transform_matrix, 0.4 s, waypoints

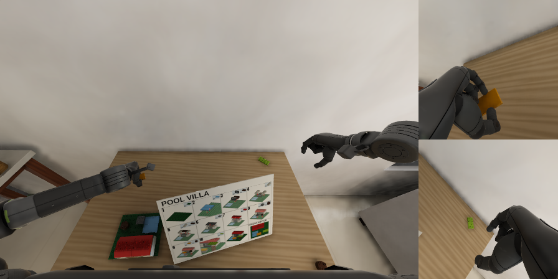R 369 -370 311, 0 1 -100, 97 26 0, 32, tips 15 15 125, 15 79 126, 6 44 75, -10 40 66, -22 39 59. L 380 322 132, 0 1 -100, -91 -41 0, 16, tips 18 -25 107, 17 -67 108, 6 -45 63, -10 -43 56, -22 -42 51. Base. Head 0 47. Camera 71 -1 729, 68 0 -73, 0 -100 0
right matrix: -0.259 0.966 0.002 0.369 0.966 0.259 0.005 -0.370 0.005 0.003 -1.000 0.311; gripper: 0.032; thumb: 0.015 0.015 0.125; index: 0.015 0.079 0.126; middle: 0.006 0.044 0.075; ring: -0.010 0.040 0.066; little: -0.022 0.039 0.059
left matrix: 0.411 -0.912 0.000 0.380 -0.912 -0.411 0.008 0.322 -0.007 -0.003 -1.000 0.132; gripper: 0.016; thumb: 0.018 -0.025 0.107; index: 0.017 -0.067 0.108; middle: 0.006 -0.045 0.063; ring: -0.010 -0.043 0.056; little: -0.022 -0.042 0.051
base: 0.000 0.000 0.000
head: 0.000 0.820

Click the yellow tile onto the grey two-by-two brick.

right matrix: -0.259 0.966 0.004 0.369 0.966 0.259 0.005 -0.370 0.004 0.005 -1.000 0.311; middle: 0.006 0.044 0.074; ring: -0.010 0.041 0.066; little: -0.021 0.039 0.058
left matrix: 0.175 -0.984 -0.004 0.277 -0.984 -0.175 0.004 0.307 -0.005 0.004 -1.000 0.130; gripper: 0.001; thumb: 0.017 -0.036 0.102; index: 0.019 -0.055 0.102; ring: -0.011 -0.043 0.056
